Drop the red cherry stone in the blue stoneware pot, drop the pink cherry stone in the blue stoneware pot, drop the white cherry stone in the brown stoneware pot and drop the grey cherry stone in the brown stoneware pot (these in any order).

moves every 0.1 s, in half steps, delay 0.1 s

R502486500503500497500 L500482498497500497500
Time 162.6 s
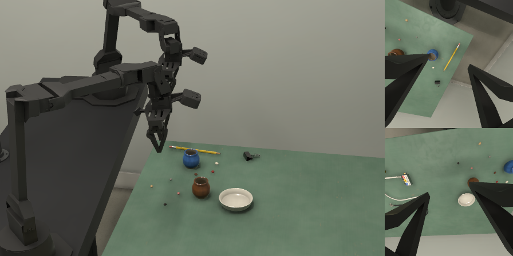C529 R477715611499600499510501600066 L480715690499600501510499599066

R493486494 L513494495495506497500
R481486486 L534510487495514495494
R463486474 L558536478493526492500
R450480465 L582558471492536488487
R450480467 L593570465491542486500
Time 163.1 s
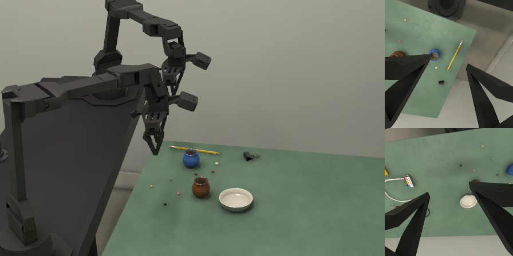C529 R472715608498600499510501600066 L486721687501600500524499597047

R459482473 L598574464491544486487
R473484484 L596578461491546486500
L592580462491546486492
L588584462489546485500
L584586461489546485500
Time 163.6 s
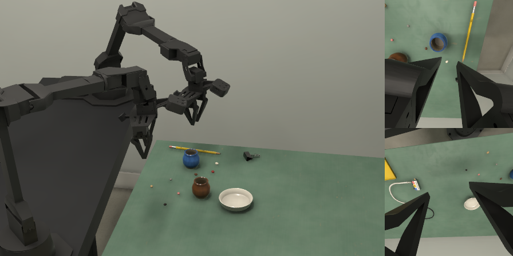C529 R467715604498600499510501600066 L503740681507600495555500583026

L579586464491538486500
L571582466492524490500
L557566471493512492500
L544544477
L528518482
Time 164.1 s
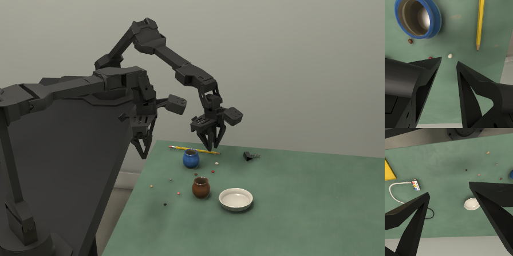C529 R467715604498600499510501600066 L515759676510599492570499572026

L519500486
hold
hold
L510482492
L510494492
L510508490497500497500
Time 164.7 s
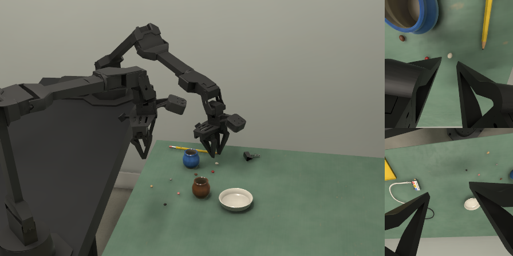C529 R467715604498600499510501600066 L516762675511599492570499572026

L510520490498502498500
L510524490
L511514488
L511502486497502495500
L509492488
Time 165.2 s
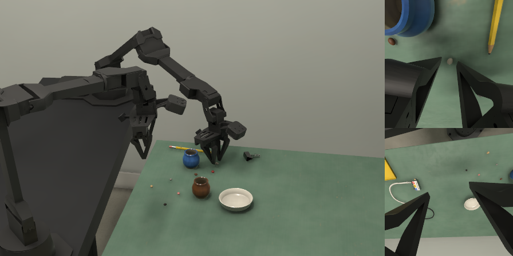C529 R467715604498600499510501600066 L516769675510599493570498571026

L509486488
hold
hold
L506484491497500497474
hold
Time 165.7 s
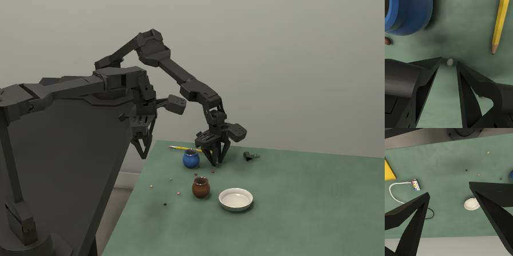C529 R467715604498600499510501600066 L517769675510599493570498571012

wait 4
L498458479493502494500
L495430466490504492500
L488400440481510484500
L480370410471514473500
L474356382460516465500
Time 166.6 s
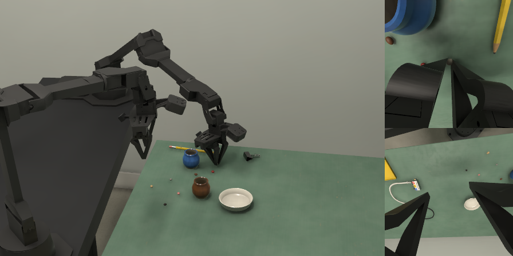C529 R467715604498600499510501600066 L515767672512599491571498570007

L464360363457518462500
L457386358457518464500
L455408357459518465500
L464432363457518464500
L471464379460518467500
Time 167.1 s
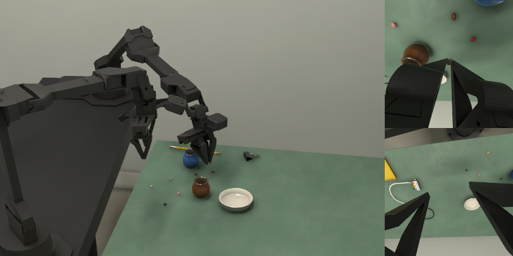C529 R467715604498600499510501600066 L507751645531588464579497561007

L480496412469514475500
L489510445479508483500
L498506473
L503500488
hold
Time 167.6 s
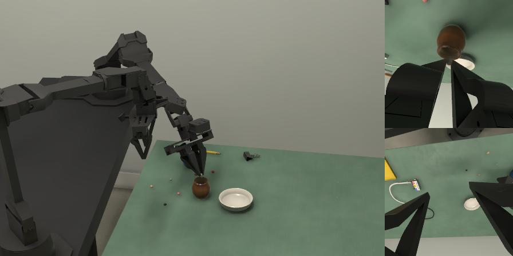C529 R467715604498600499510501600066 L504753634537579451583496556007

hold
L501486496497500497519
hold
hold
hold
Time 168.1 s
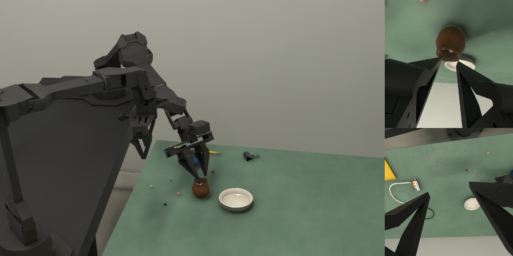C529 R467715604498600499510501600066 L504754634538579451583496556026

hold
hold
hold
hold
L495456495500502500500
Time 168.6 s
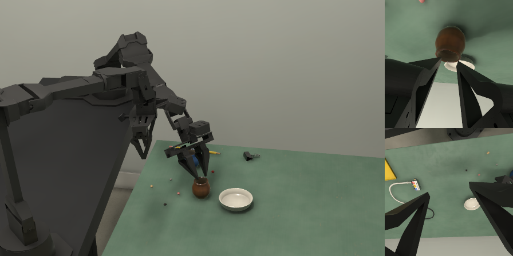C529 R467715604498600499510501600066 L504754634538579451583496556026

L486434497505506503500
L458418495509508508500
L430420491512510511500
L415458488512510511500
L416494482512512511500
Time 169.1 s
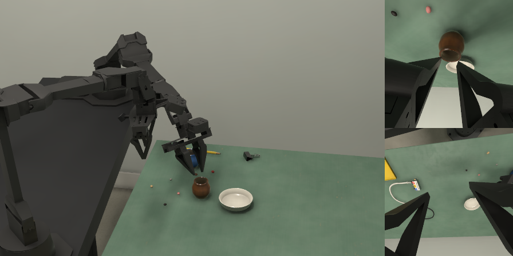C529 R467715604498600499510501600066 L498751636531585458584495553026

L436528482507510508500
L462552486503506505500
L485556493
L495544497
L498522498
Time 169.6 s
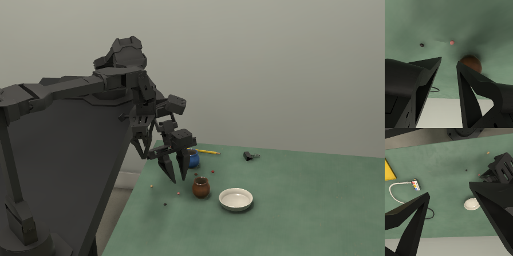C529 R467715604498600499510501600066 L487761634525589462587496548026

hold
hold
hold
L501498494
L502506492498502498500
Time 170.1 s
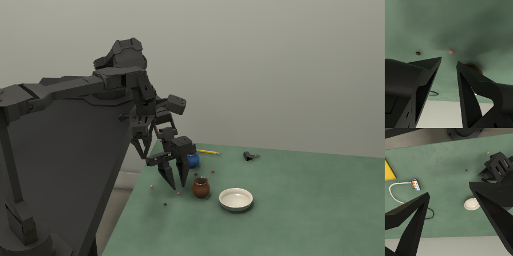C529 R467715604498600499510501600066 L487764634524589462587497548026

L502510492
L502504490
hold
L503480486
hold
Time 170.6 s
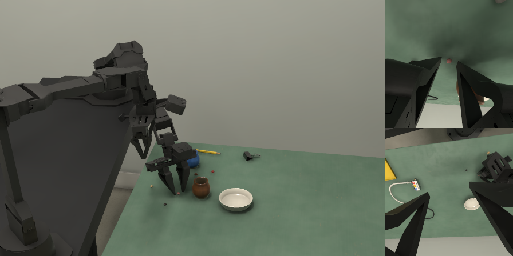C529 R467715604498600499510501600066 L487769635524590464588496548026

L503476486
L503476486495502497474
hold
hold
L503476488495500497500
hold
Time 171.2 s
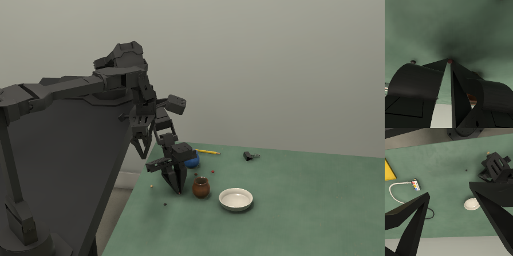C529 R467715604498600499510501600066 L487769634524590463588496548006

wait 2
L503450497498500500500
L507422506502502502500
L514390530509504506500
L525362554512504509500
L538346582514502509500
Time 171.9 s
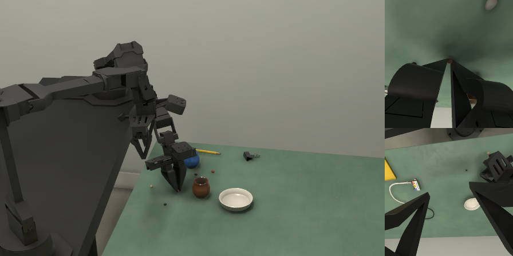C529 R467715604498600499510501600066 L486766638520593470589495545006

L544350601516500510500
L542382619520502510500
L538418627522502513500
L533446622522504513500
L530464609522502513500
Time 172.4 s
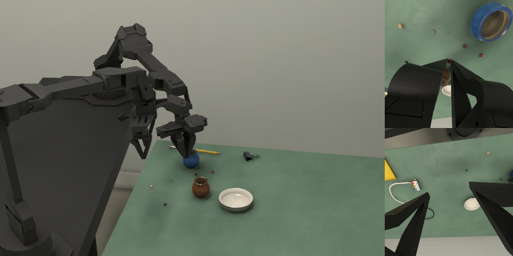C529 R467715604498600499510501600066 L494750660510599487591496542006

L522476580516502510500
L512482550
L506476522500502500500
hold
hold
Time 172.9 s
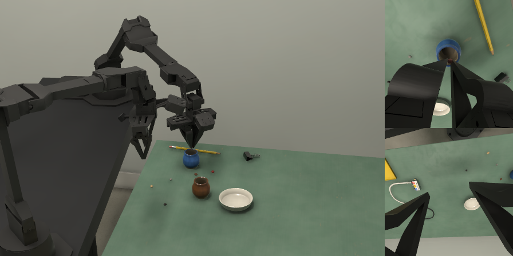C529 R467715604498600499510501600066 L497754674503600500591497540006

hold
L505458495493500494520
hold
hold
hold
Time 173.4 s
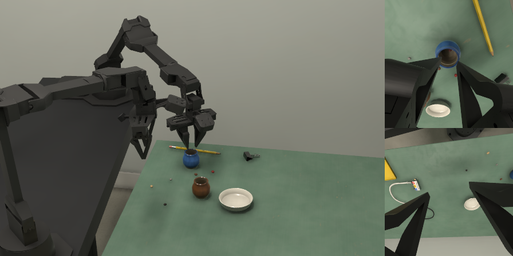C529 R467715604498600499510501600066 L497754674503600500592497540026

hold
hold
hold
hold
hold
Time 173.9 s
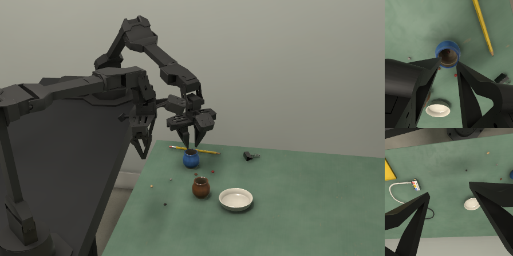C529 R467715604498600499510501600066 L497754674503600500592497540026

hold
hold
hold
hold
hold
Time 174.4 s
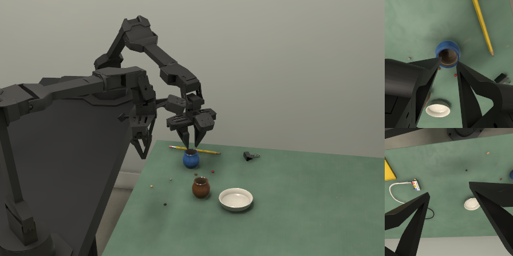C529 R467715604498600499510501600066 L497754674503600500592497540026

hold
hold
hold
hold
hold
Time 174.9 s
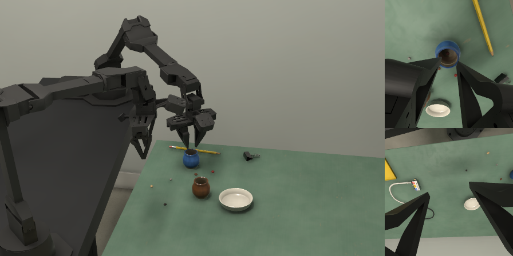C529 R467715604498600499510501600066 L497754674503600500592497540026

hold
hold
hold
hold
hold
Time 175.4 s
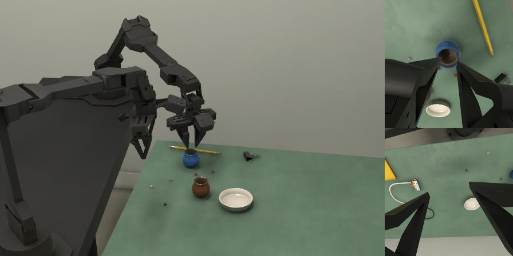C529 R467715604498600499510501600066 L497754674503600500592497540026

hold
L522442482487502493500
L544430468483504492500
L572452450476506489500
L589504446474508488500
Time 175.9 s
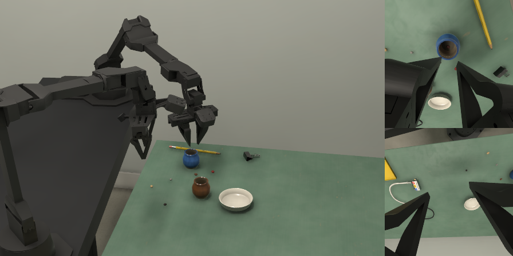C529 R467715604498600499510501600066 L501748670506600494593497538026

L584556453474508488500
L566574459472508488500
L541564470475506491500
L521548480483504492500
L506526489491502496500
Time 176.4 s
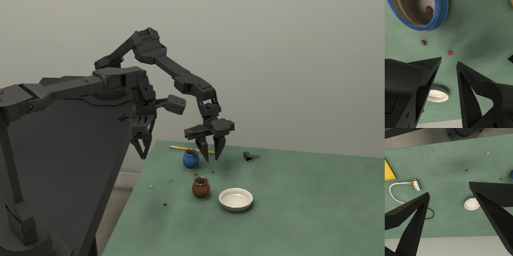C529 R467715604498600499510501600066 L513762664511597480594497533026

hold
hold
hold
L504500491
L503510486
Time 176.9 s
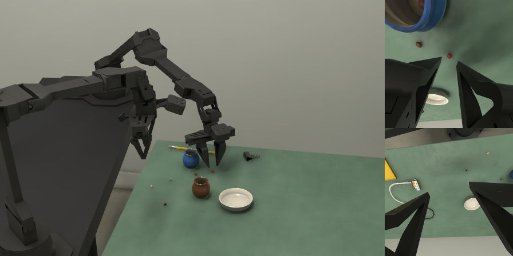C529 R467715604498600499510501600066 L513765664511597479594496533026

L503512484497502497500
L506500481
L506490481
hold
hold
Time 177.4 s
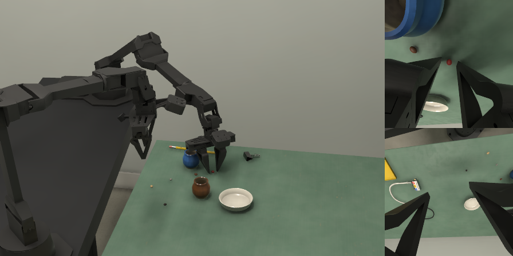C529 R467715604498600499510501600066 L513769663511597479594497533026

hold
L503482486495500497474
hold
hold
hold
hold
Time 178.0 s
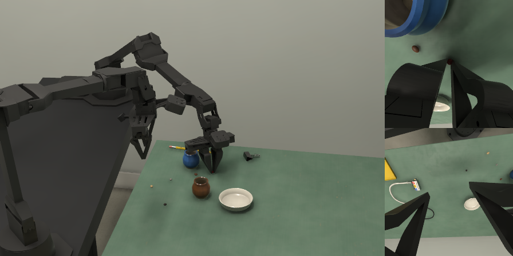C529 R467715604498600499510501600066 L512769662511597479595497532007

hold
L506458493497500497500
L501432494500500498500
L494398501506502501500
L482372506510504500500
L461364518514504501500
L441366528514506501500
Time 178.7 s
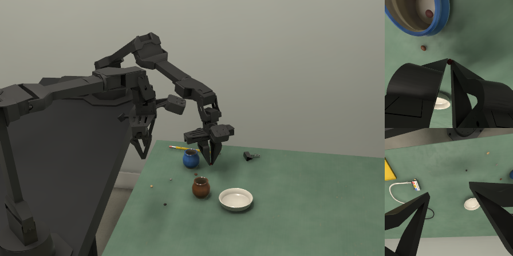C529 R467715604498600499510501600066 L509761666506599489595498531007

L432388532512506501500
L428432538512506501500
L444470531510504500500
L467484520504502499500
L487478505
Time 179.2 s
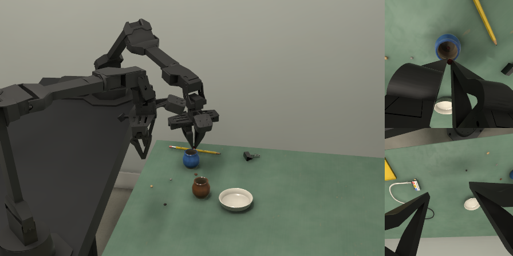C529 R467715604498600499510501600066 L497754673502600500596498528007

hold
hold
hold
L506456493493500494519
hold
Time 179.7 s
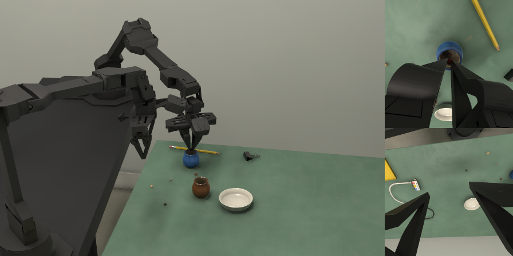C529 R467715604498600499510501600066 L496756674502600501596498528018

hold
hold
hold
hold
hold
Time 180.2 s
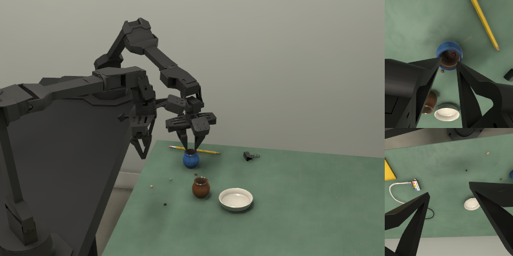C529 R467715604498600499510501600066 L496756674502600502596498528026

hold
hold
hold
hold
hold
